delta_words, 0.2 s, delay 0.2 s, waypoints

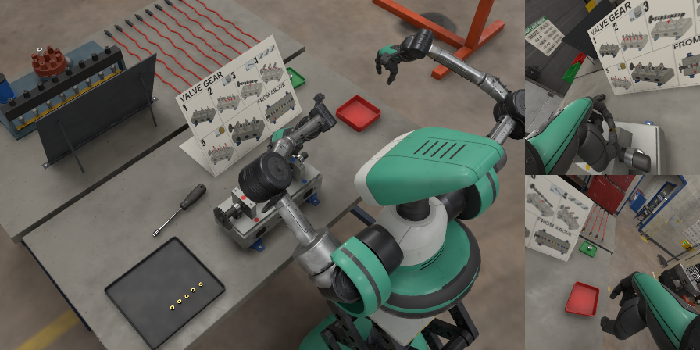R 364 1152 1265, 1 100 0, -43 1 90, 22, tips 15 21 124, 16 72 125, 6 44 74, -10 40 66, -21 39 60. L 44 1249 1028, 0 100 0, 99 0 -17, 0, tips 17 -35 106, 20 -55 108, 6 -45 63, -10 -43 56, -22 -41 51. Base. Camera 1404, -1 80 61, 100 2 0

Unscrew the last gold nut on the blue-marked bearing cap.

R down 1 ccw 1t500500500i500500500m500500500r500500500l500500500 L right 4 up 1 away 1 ccw 49i500500500m500500500r500501500l500500500 B500501500
